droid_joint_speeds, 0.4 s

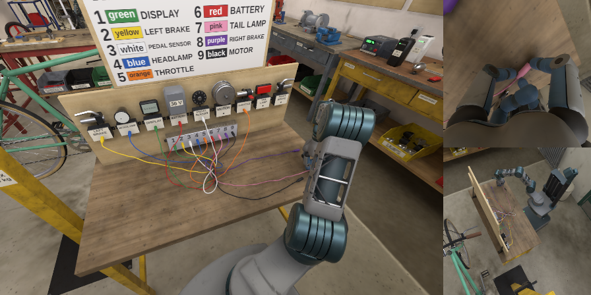R joints 83 -35 33 91 14 64 126, 309 -484 22, -17 4 -98, -98 10 18, 12, tips 0 -16 157, 46 0 157, 0 15 157, 23 0 98. Torso joints 494. Base. Head -27 43. Camera 13 125 671, 64 -34 -69, -46 -89 0

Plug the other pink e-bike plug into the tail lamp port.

[0.00, 0.00, 0.00, 0.00, 0.00, 0.00, 0.00, 0.98, 0.000, 0.009, 0.000, 0.000, 0.000, 0.000, 0.000, -0.013, -0.003, 0.000, 0.000, 0.000, 0.000, 0.000, 0.000, 0.000, 0.00, 0.00]
